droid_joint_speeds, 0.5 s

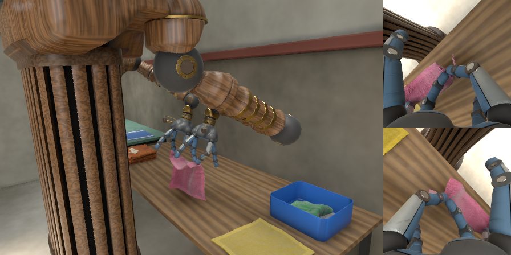R joints 17 61 -87 105 88 -99 5, 420 101 234, -42 3 -90, 10 100 -1, 1, tips 0 -11 176, 115 0 177, -1 9 175, -129 0 171. L joints 54 100 -121 121 106 -71 -37, 431 286 233, -42 2 -91, 6 100 0, 0, tips 0 12 175, 116 0 177, 0 -8 173, -129 0 171. Torso joints 460. Base. Camera -314 -770 649, 62 76 -22, 77 -64 -4

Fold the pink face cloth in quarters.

[0.00, 0.00, 0.00, 0.00, 0.00, 0.00, 0.00, 1.00, 0.000, 0.000, 0.000, 0.000, 0.000, 0.000, 0.000, 0.000, 0.000, 0.000, 0.000, 0.000, 0.00, 0.00, 0.00, 0.00, 0.00, 0.00, 0.00, 1.00, 0.000, 0.000, 0.000, 0.000, 0.000, 0.000, 0.000, 0.000, 0.000, 0.000, 0.000, 0.000, 0.000, 0.000, 0.000, 0.000]
